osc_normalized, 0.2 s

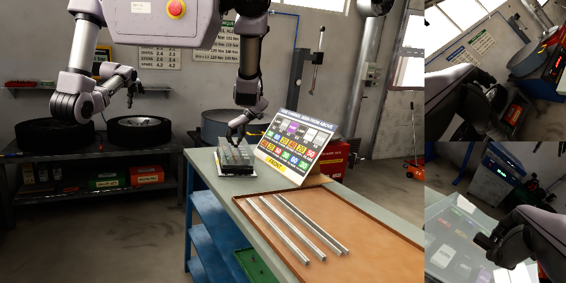R 503 -176 119, 1 2 -100, -25 97 1, 12, tips 15 32 124, 21 59 125, 5 58 125, -12 43 56, -28 40 51. L 408 288 310, 47 8 -88, -88 10 -46, 96, tips 15 12 123, 26 -105 124, 5 -106 125, -16 -106 122, -40 -102 103. Base. Camera -771 -263 508, 94 15 -29, 17 -98 5

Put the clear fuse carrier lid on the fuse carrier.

[0.003, 0.001, -0.030, 0.000, 0.000, 0.000, 1.00, 0.000, 0.000, 0.000, 0.000, 0.000, 0.000, 0.000, 0.000, 0.000, 0.000, 0.000, 0.000, 0.000, 0.000, 0.000, 0.000, 0.000, 0.000, 0.000, 0.000, 0.000, -1.00, 0.000, 0.000, 0.000, 0.000, 0.000, 0.000, 0.000, 0.000, 0.000, 0.000, 0.000, 0.000, 0.000, 0.000, 0.000, 0.000, 0.000, 0.000]
